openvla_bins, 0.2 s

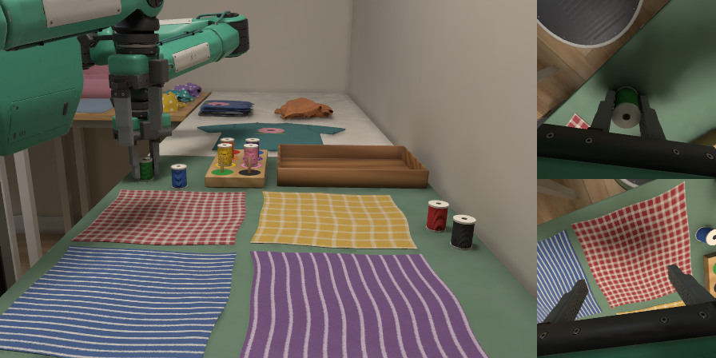R -206 -80 816, -1 96 30, 17 -29 94, 110. L -263 -17 1074, -1 96 29, 81 -17 56, 31. Base. Camera 321, 1 -96 -29

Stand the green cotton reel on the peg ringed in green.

128 128 128 128 128 128 255 128 128 128 128 128 128 63 128 128 128
